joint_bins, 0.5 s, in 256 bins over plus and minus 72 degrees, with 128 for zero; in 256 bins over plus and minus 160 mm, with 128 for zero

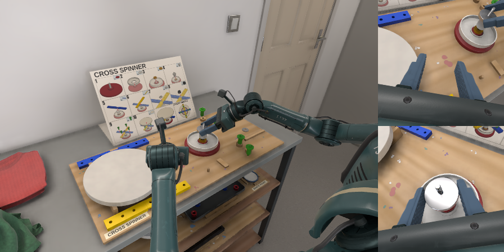R joints 55 18 -49 84 -133 58 5, 632 -2 92, 58 53 -61, 67 -74 0, 50. L joints 36 49 -27 108 -113 60 -6, 559 206 123, 62 -52 -58, -64 -77 0, 47. Torso joints 336. Base. Camera 92 531 588, 64 -54 -54, -63 -77 3

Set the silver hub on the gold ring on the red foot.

127 128 127 127 127 126 127 109 129 128 128 128 128 129 129 108 128 128 128 128
